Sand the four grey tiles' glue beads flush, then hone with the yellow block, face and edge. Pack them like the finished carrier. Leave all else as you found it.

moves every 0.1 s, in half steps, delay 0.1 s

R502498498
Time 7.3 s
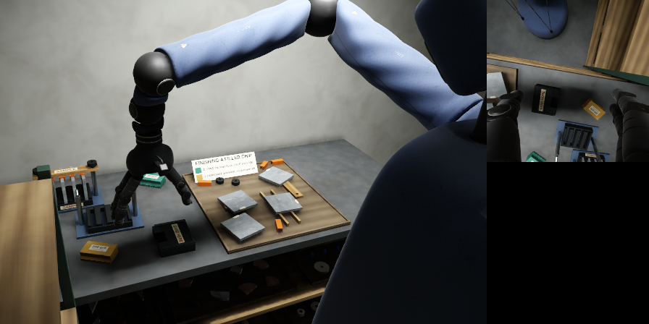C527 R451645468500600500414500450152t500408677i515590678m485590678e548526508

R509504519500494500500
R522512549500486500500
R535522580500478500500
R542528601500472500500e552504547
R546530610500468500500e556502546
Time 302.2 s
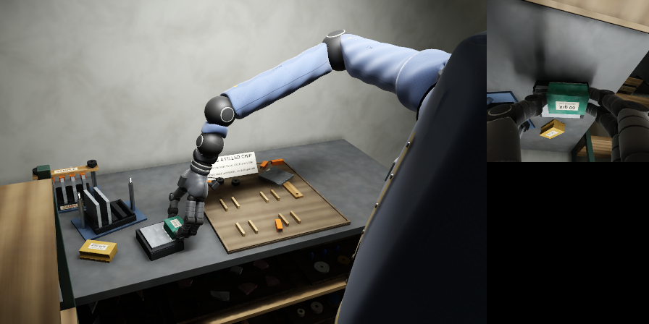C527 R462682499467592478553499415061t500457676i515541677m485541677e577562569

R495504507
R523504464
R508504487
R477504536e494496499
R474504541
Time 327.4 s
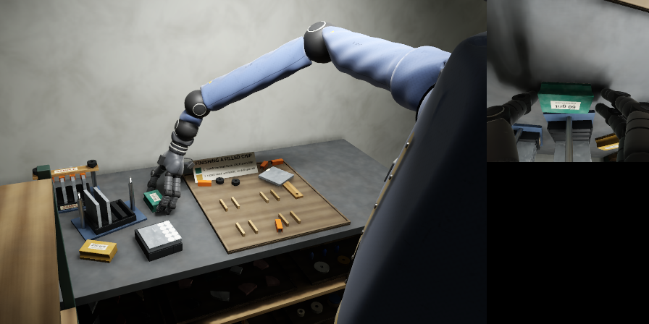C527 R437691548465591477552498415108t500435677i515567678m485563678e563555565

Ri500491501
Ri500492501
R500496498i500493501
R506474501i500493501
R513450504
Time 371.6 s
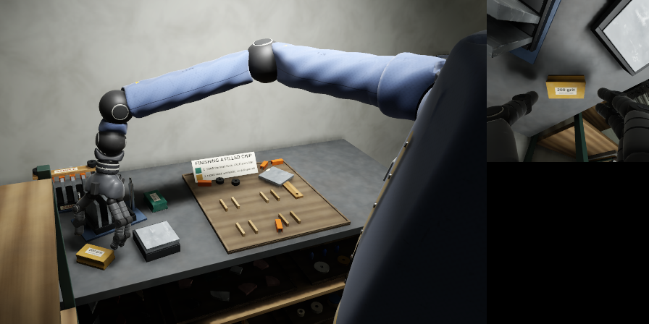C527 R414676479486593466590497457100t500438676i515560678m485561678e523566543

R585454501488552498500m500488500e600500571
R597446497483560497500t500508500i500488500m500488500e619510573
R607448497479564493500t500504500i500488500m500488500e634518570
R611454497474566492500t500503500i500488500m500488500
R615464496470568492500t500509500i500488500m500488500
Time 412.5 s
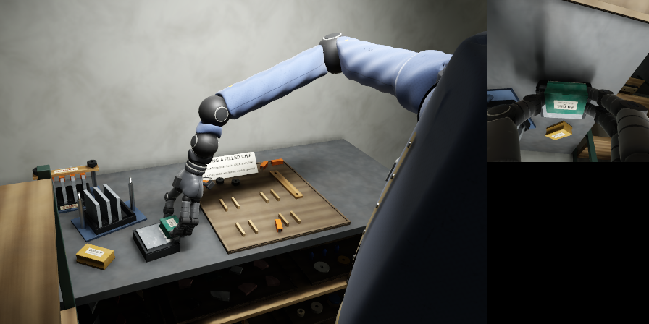C527 R460682497468592480553500415062t500452676i515537677m485536677e574563568

R482504529i500485497m500486497
R497506507
R523506464
R508504489
R482504529e500502500
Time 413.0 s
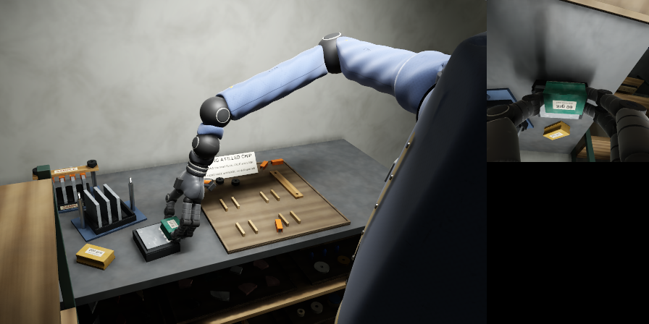C527 R460682497468593479553499415062t500453676i515537677m485537677e574564568

R495504507
R521506464
R508504487e500502500
R482504529e498496500
R495504507
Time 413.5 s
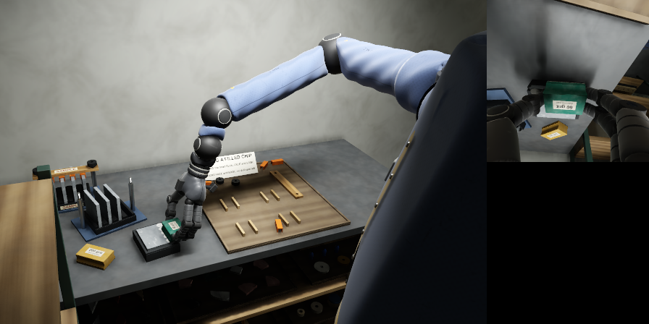C527 R460682498468593480553500415062t500453676i515537677m485537677e574563568

R523504464
R508504489
R483504531
R495504507
R520504462e500502500
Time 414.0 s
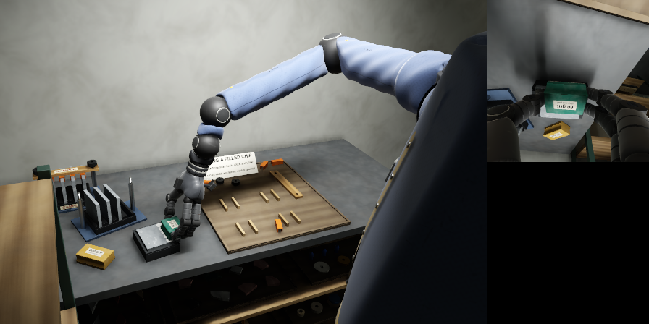C527 R458682500468593479553499415062t500453676i515537677m485537677e574564568

R508504487
R482504529
R495504507
R521504464
R508504489
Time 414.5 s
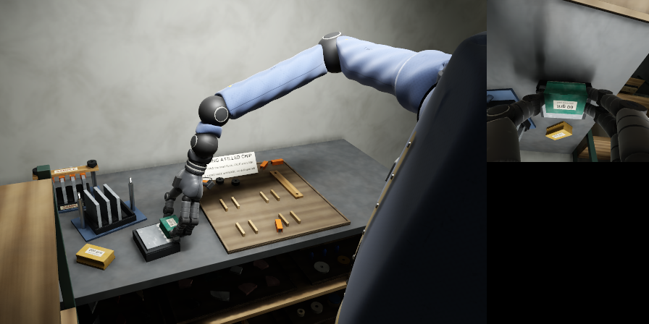C527 R460682498468593479553499415062t500453676i515537677m485537677e574564568

R483504531
R495504507e500502500
R521504464e500502500
R506504489e500502500
R483504531
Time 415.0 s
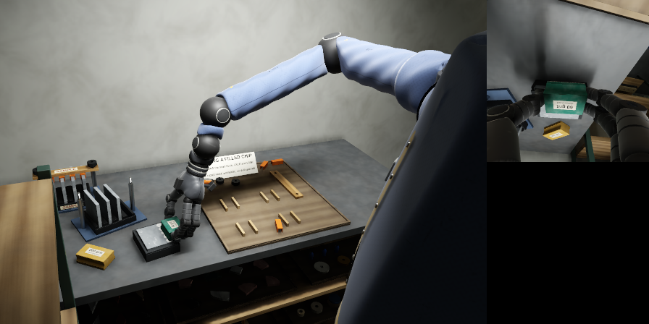C527 R461682496468593479553499415062t500453676i515537677m485537677e574563568

R497504507
R522504462
R508504487
R483504531
R495504507e500502500
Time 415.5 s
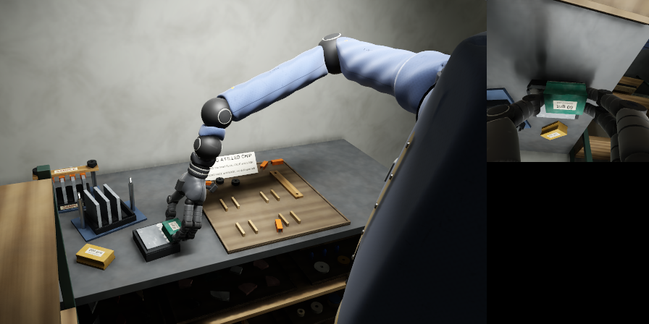C527 R459682500468593479553499415062t500453676i515538677m485537677e574564568

R521504464e500500500
R506504489
R479504536
R476504540
R489504518
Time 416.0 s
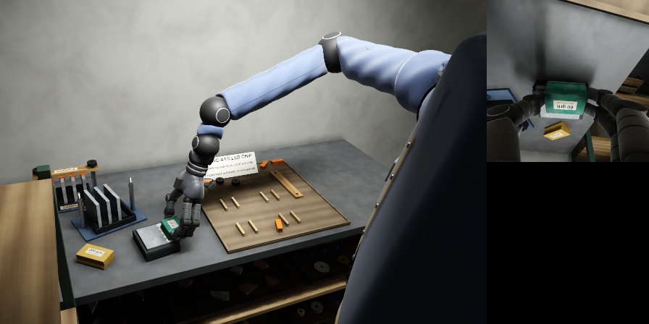C527 R457682502468593479553499415062t500453676i515538677m485537677e574563568

hold
hold
R521504466
R535504442
R511504480
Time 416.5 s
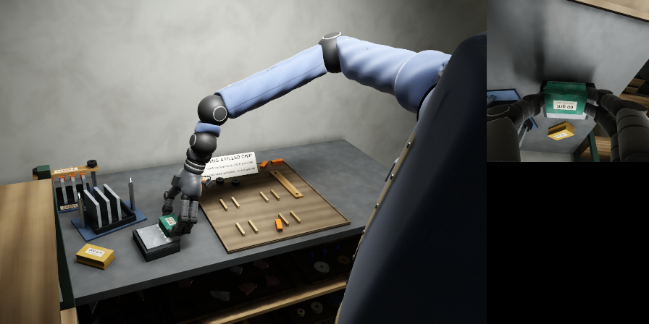C527 R460682497468593480553499415062t500453676i515537677m485537677e574564568

R480504529e498496500
R495504509
R521504464
R508504487
R482504529
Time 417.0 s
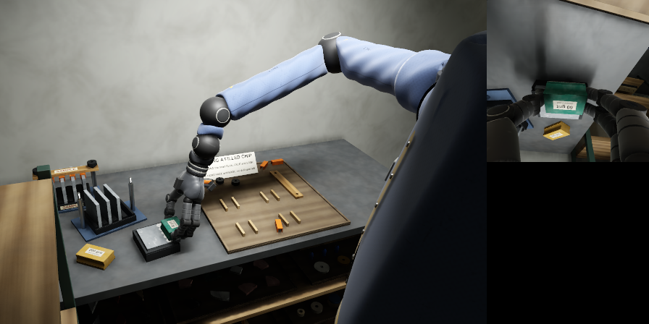C527 R461682496468593479553499415062t500453676i515537677m485537677e574564568

R495504507
R521504464e504506501
R508504489e500500500
R481504533
R486504525
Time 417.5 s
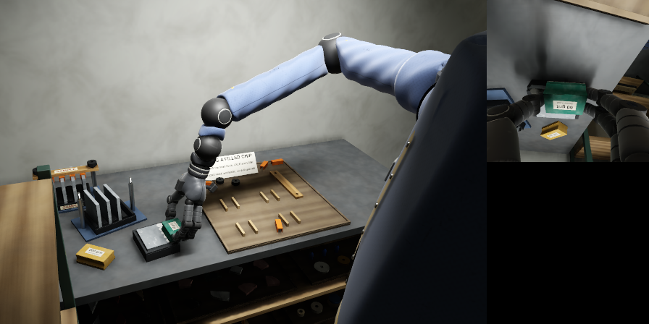C527 R460682498468593480553500415062t500453676i515537677m485537677e574563568

R506504489
R515504477
hold
hold
hold
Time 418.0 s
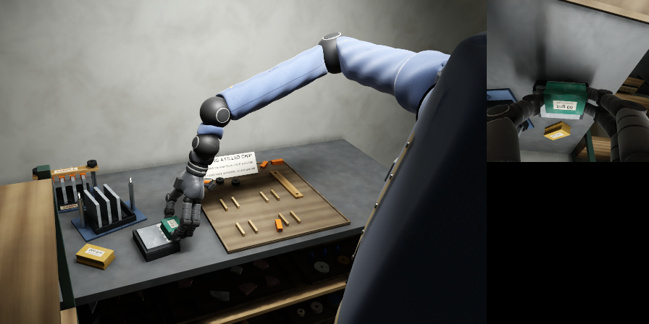C527 R459682499468593480553500415062t500453676i515537677m485537677e574563568

R501476492
R497450492
R493436493e500466502
R495442493
R497460494
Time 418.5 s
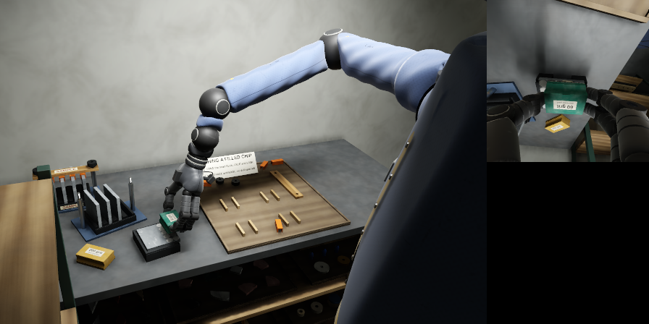C527 R459673498468592480553499415062t500453676i515537677m485537677e574557569

R499478496
R500490498
hold
hold
hold
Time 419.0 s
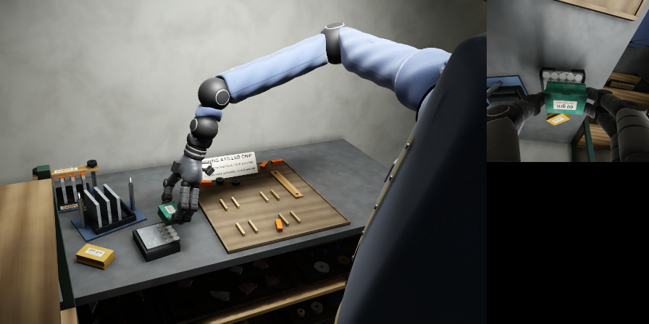C527 R458669498468593479553499415062t500453676i515537677m485537677e574556569

R518496509492500515500e569508516
R534496525483500531500e638524525
R546494535478502538500
R546494535476502540500
R541496532476502540500
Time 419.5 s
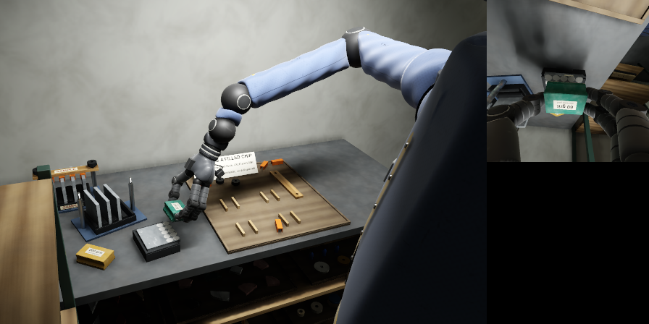C527 R465668503450581469552499415062t500453676i515537677m485537677e605563573

R537498531471508537500
R535498531458520531500
R533498527446534515500
R525498518435546488500e555510491
R513498508430552466500
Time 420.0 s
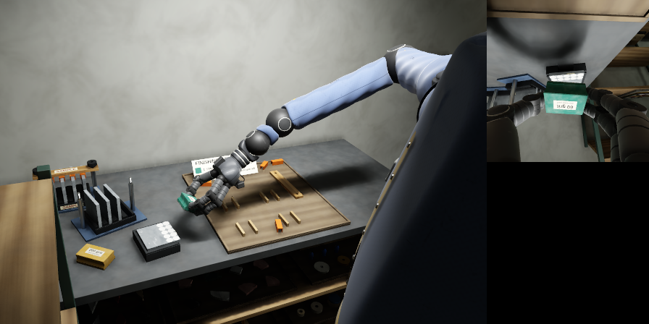C527 R474667511427554457530469410062t500453676i515537677m485537677e631570570

R504500501427552461500
R504502499427552461500
R504500499427552459500
R504500499429552459500
R502500500429552460500e504502499
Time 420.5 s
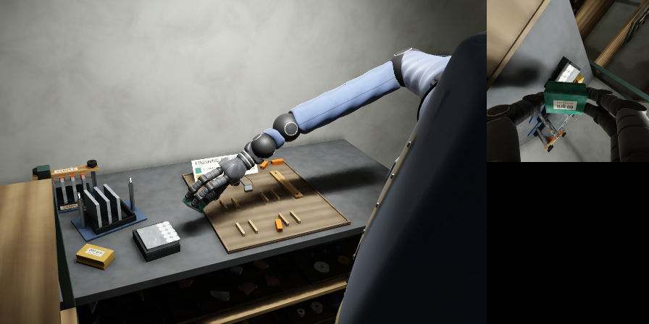C527 R474668512427553457469418451062t500453676i515537677m485537677e634573570

R502502498429550460500
R502500498427550461500
R502502498427550461500
R502502500427550461500
R502504498425550459500
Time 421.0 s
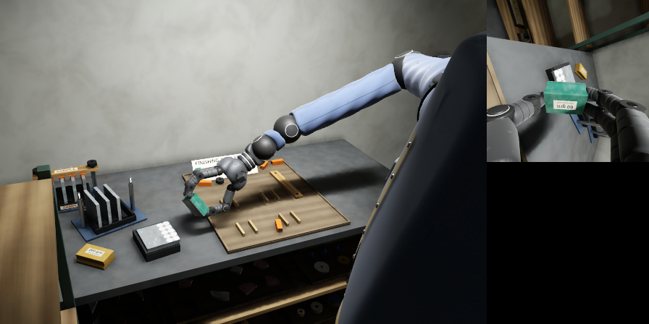C527 R475669512426552456434432531062t500453676i515537677m485537677e635575569

R502504498425550459500e506506499
R503506495427550461500
R504510497430548464500
R512536496446534478500
R517558493467520493500
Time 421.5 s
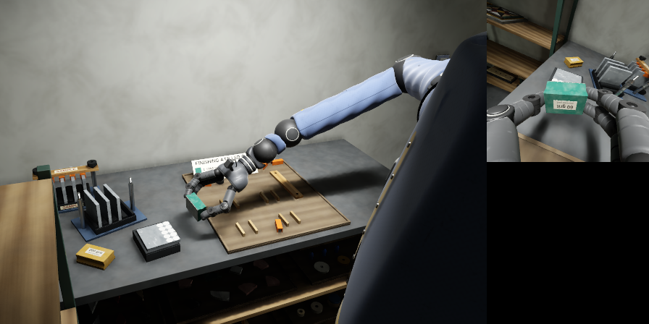C527 R475672512425549456445489583062t500453676i515537677m485537677e636579568

R515560494484508500500e493524497
R508546497e488520498
R502526498e492512499
R501512496
R499500496502502500500
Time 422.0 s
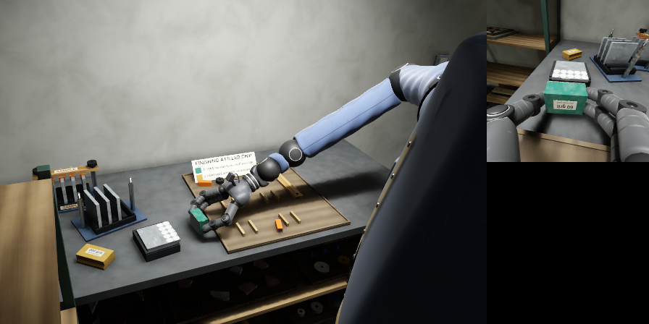C527 R478685511423545455449499586062t500453676i515537677m485537677e634583568

hold
R502498498
hold
hold
hold
R484500486
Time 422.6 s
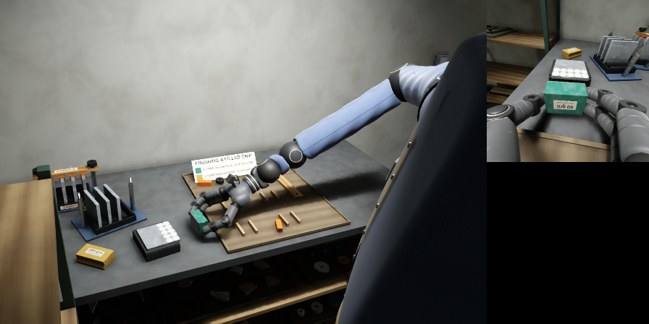C527 R478685511423546456450498587062t500453676i515537677m485537677e634583568

R468502477
R459504470500500498500
R457506470
R462504476
R473502480
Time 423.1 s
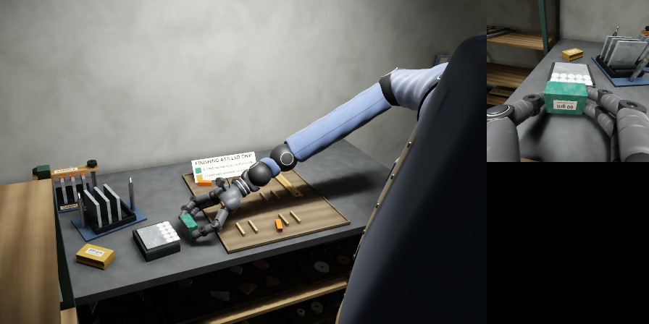C527 R467687505423546456450499586062t500453676i515537677m485537677e624589568

R481498485
R486498486
R491496491
hold
hold
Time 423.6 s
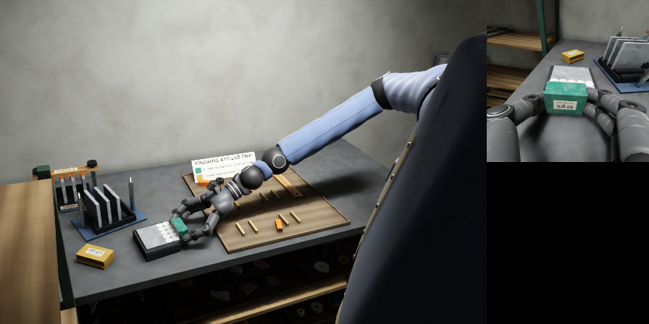C527 R464687503423546456450499586062t500453676i515537677m485537677e621590568

hold
R497498494
hold
hold
hold
R507496479
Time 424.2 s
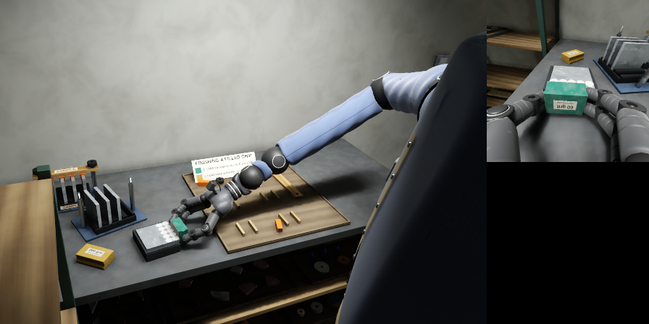C527 R464687502423546456450499586062t500453676i515537677m485537677e621591568

R511496470e502500500
R492498503e490496502
R473498537
R491498507
R516498461
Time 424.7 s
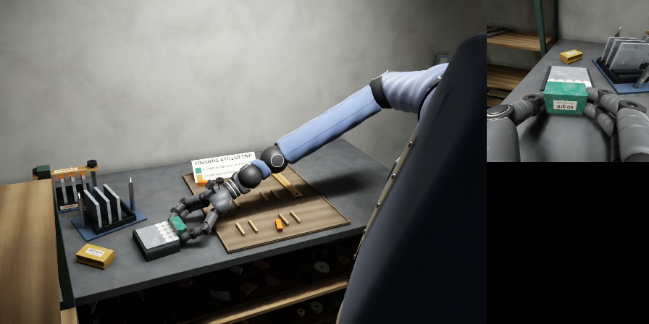C527 R463687504423546455449499586062t500453676i515537677m485537677e620590568

R504498485502502500500
R480496527
R493498505
R518498463e506500499
R504496487
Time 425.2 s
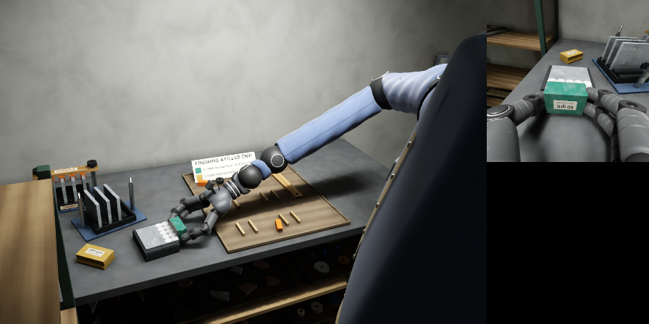C527 R465687501423547456450499587062t500453676i515537677m485537677e621590568

R480496529
R493498505
R518498463
R506498487
R480496529e486496502
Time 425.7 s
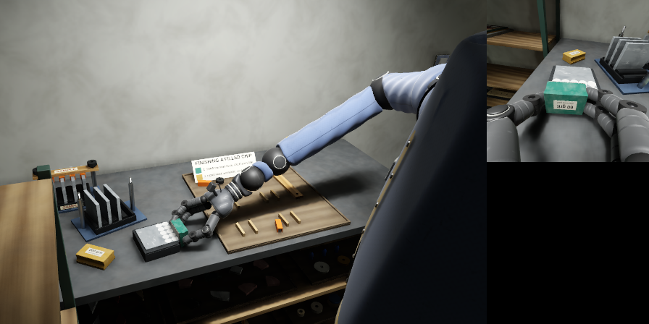C527 R464687502423547457450498587062t500453676i515537677m485537677e621591568

R493498505e492494503
R518498463
R506498487
R481496531
R495496505
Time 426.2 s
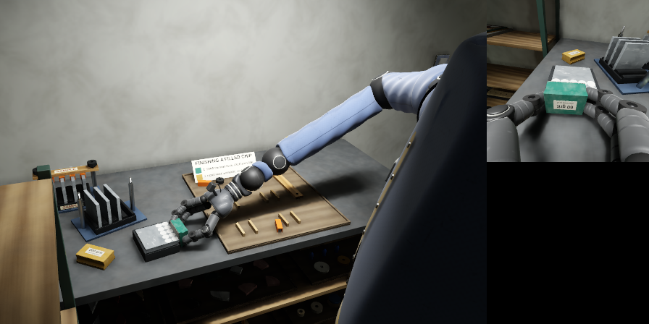C527 R462687505423547457450498587062t500453676i515537677m485537677e620590568

R520498460
R506498487
R481496531e486496502
R493498507e492496501
R518498463e508502499
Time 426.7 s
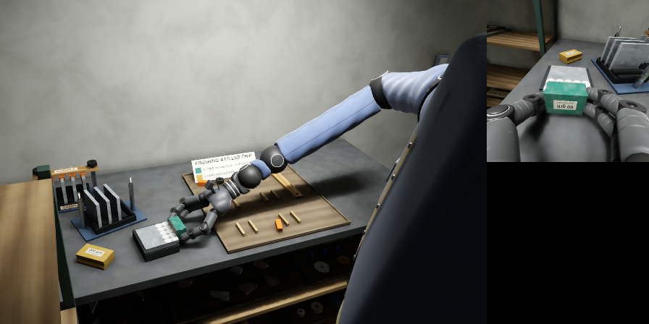C527 R464687502423547456450499587062t500453676i515537677m485537677e620590568

R508498485e502500500
R482496529e492498501
R493496507
R520500460
R506498485
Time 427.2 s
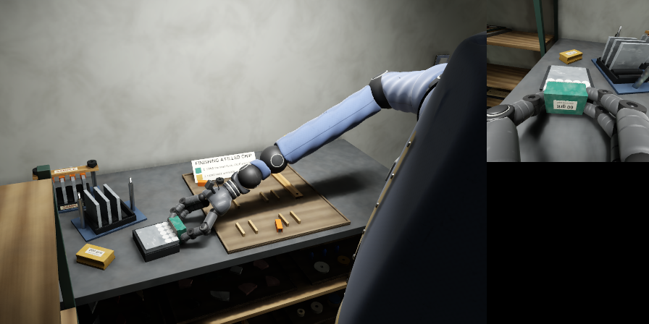C527 R464687501423547456450499587062t500453676i515537677m485537677e621590568

R480496529
R495496505
R518498463e508502499
R506496487e498498500
R480496529e488496502
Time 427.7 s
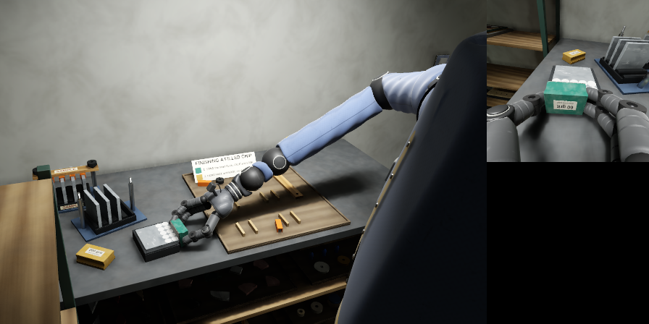C527 R463687503423547456450498587062t500453676i515537677m485537677e620590568

R495498505e496500501
R518498463
R506498487
R480494529
R493496505
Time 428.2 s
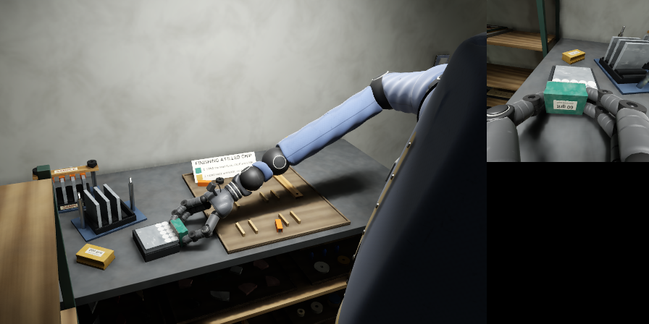C527 R463687504423547456450498587062t500453676i515537677m485537677e620590568

R518498463
R506498487e500498500
R480496529
R493496505
R520498458
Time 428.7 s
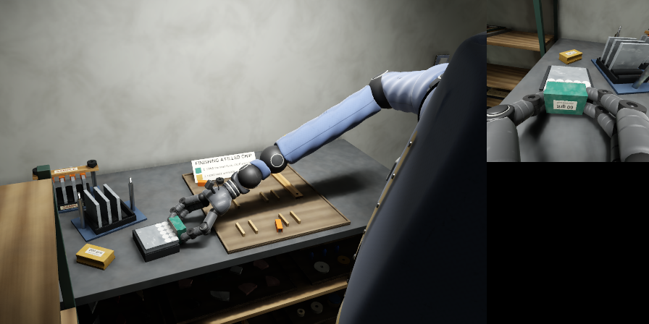C527 R464687502423547456450499587062t500453676i515537677m485537677e620590568

R515498469
R495496507
R488498516
Ri500483497m500486498
hold
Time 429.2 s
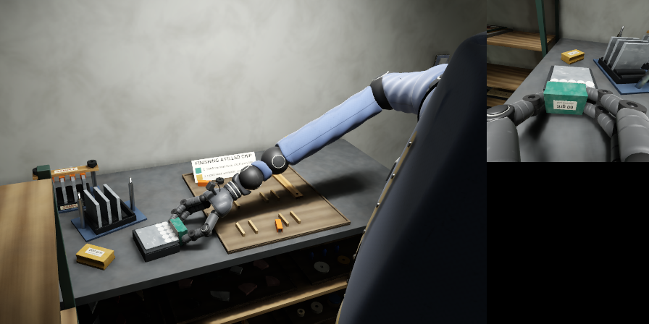C527 R464687502423547456450499587062t500453676i515537677m485537677e620590568

R499496496
R501496494
R507496479
R511498470
R492498503e490498502
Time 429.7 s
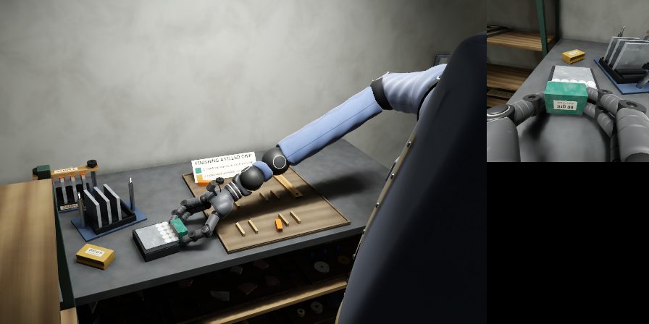C527 R465687500423547457450499587062t500453676i515537677m485537677e621591568

R473496537
R489496508
R516498461
R505498483
R480496525
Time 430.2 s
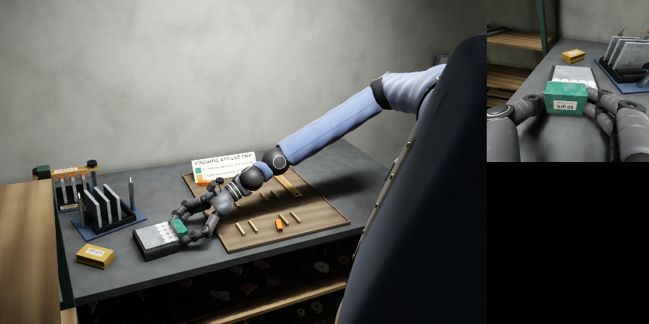C527 R464687502423547457450498587062t500453676i515537677m485537677e621591568

R490496504e492496501
R514498461
R502496486
R480496525
R492496503
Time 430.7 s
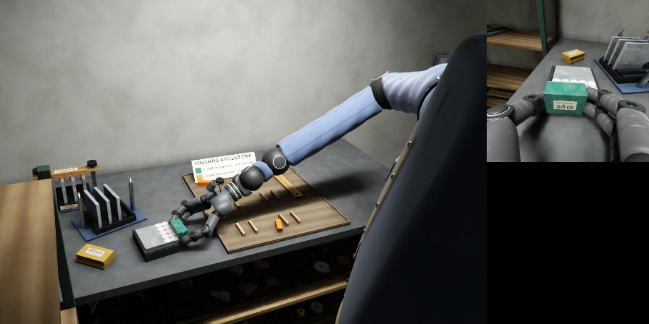C527 R462687504423547457450498587062t500453676i515537677m485537677e620590568

R516498461
R502498486e496500501
R478496528
R490496504
R516498461
